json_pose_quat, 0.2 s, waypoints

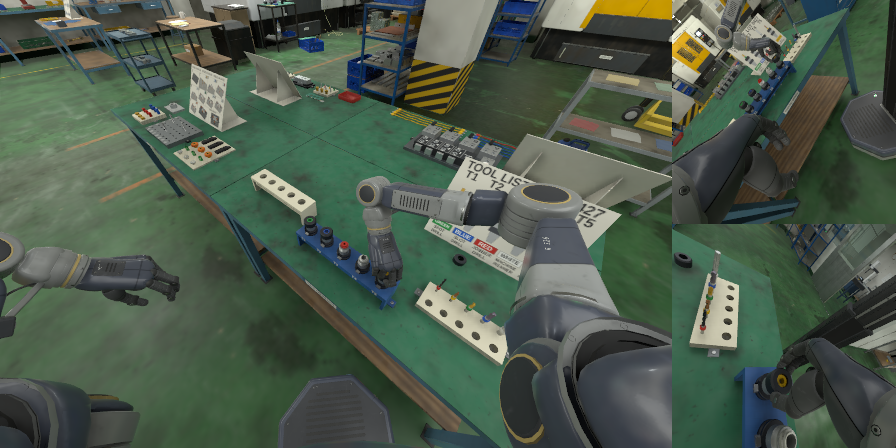R 398 -172 145, 0 0 -100, -98 -20 0, 33, tips 15 24 124, 25 71 125, 6 71 125, -10 40 63, -21 39 57. L 341 374 225, 0 0 -100, -25 97 0, 40, tips 15 -19 124, 24 -74 125, 7 -74 125, -10 -40 66, -21 -39 60. Base. Camera 110 -6 712, 64 -6 -77, -9 -100 0
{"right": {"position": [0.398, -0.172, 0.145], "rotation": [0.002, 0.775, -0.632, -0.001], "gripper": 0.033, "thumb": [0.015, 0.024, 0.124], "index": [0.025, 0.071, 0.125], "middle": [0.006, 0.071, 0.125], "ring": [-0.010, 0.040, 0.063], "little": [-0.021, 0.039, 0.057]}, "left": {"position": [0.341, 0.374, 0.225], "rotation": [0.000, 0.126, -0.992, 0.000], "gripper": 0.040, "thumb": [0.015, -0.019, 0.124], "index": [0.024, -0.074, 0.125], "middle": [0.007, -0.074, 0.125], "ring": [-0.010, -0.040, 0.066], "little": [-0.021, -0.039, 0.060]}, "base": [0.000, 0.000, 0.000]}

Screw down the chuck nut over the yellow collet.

{"right": {"rotation": [0.003, 0.699, -0.715, -0.001], "gripper": 0.018, "thumb": [0.019, 0.059, 0.111], "index": [0.022, 0.050, 0.119], "middle": [0.006, 0.051, 0.118], "ring": [-0.010, 0.040, 0.061], "little": [-0.020, 0.040, 0.055]}, "left": {"position": [0.340, 0.374, 0.225], "ring": [-0.010, -0.041, 0.066], "little": [-0.021, -0.039, 0.059]}}
